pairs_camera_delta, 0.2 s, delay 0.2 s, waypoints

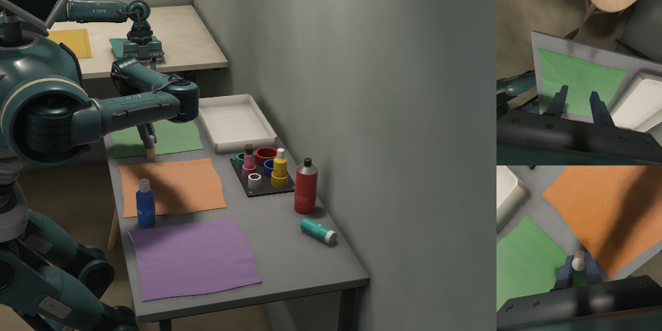R -265 -65 1862, 23 87 43, -26 48 -84, 21. L -308 -247 2052, 4 96 27, 97 -11 24, 42. Base. Camera 947, 2 -86 -50

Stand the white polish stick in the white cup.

R: position x=+20 y=-12 z=-19 rotation rx=-0.2 ry=-0.4 rz=-0.1 grip=-10 | L: position x=+0 y=+0 z=+0 rotation rx=-0.2 ry=+0.1 rz=+0.1 | base forward=+0 left=+0 turn_left=+0.0
